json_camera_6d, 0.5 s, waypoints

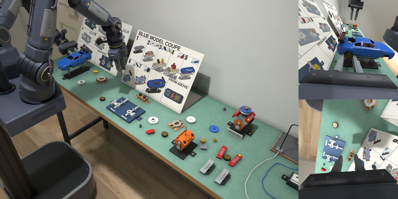R -134 -145 1226, 13 81 58, 28 -59 76, 35. L -433 -263 1529, 71 61 -35, -67 46 -58, 26. Base. Camera 807, 1 -79 -62
{"right": {"position": [-0.134, -0.145, 1.226], "rotation": [-0.950, -0.060, 0.306, 0.281, -0.589, 0.757], "gripper": 0.035}, "left": {"position": [-0.433, -0.263, 1.529], "rotation": [0.196, -0.650, -0.734, -0.673, 0.456, -0.583], "gripper": 0.026}, "base": [0.000, 0.000, 0.000]}

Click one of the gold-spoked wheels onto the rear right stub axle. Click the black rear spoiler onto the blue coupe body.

{"right": {"position": [-0.134, -0.145, 1.226], "rotation": [-0.950, -0.061, 0.306, 0.281, -0.589, 0.757], "gripper": 0.035}, "left": {"position": [-0.432, -0.263, 1.528], "rotation": [0.196, -0.657, -0.728, -0.673, 0.450, -0.587], "gripper": 0.042}, "base": [0.000, 0.000, 0.000]}
